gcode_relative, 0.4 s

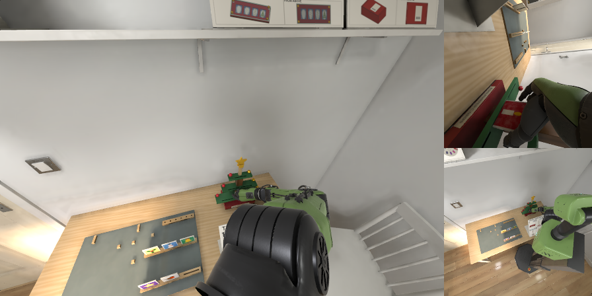R 256 -597 113, 51 -53 -68, 72 69 1, 54, tips 15 0 125, 15 94 126, 6 44 74, -10 40 66. Base. Head -60 39. Camera 92 -75 902, 39 -68 -63, -87 -50 0

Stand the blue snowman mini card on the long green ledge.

G91 G1 X-8.5 Y8.3 Z30.6 A4.0 B0.6 C6.7 S54.3
